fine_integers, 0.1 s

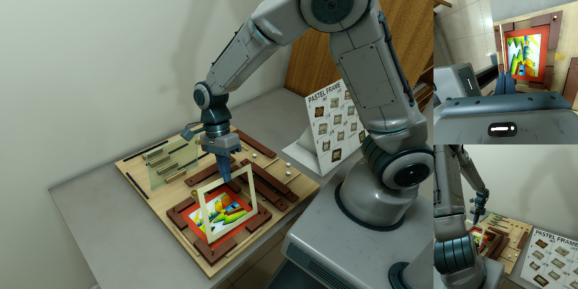R 379 183 186, -41 14 -90, 90 -11 -42, 1. Base. Camera 61 612 731, 49 -60 -63, -75 -66 4
37857,18324,18583,-20713,-17891,3092,79,0,0,0

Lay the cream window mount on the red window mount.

37560,18784,18276,-20807,-18148,3497,0,0,0,-1
